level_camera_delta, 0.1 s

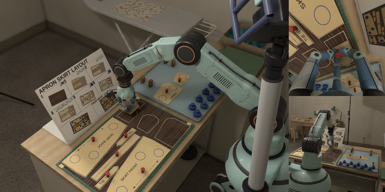R -88 1056 1092, 1 100 0, 10 0 99, 8, tips 0 -9 146, 12 7 146, -11 6 147. Base. Camera 1126, 0 67 74, 100 0 0

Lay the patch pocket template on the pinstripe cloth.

R490516491499501501492t500511494i483492490m516491490 B500500500
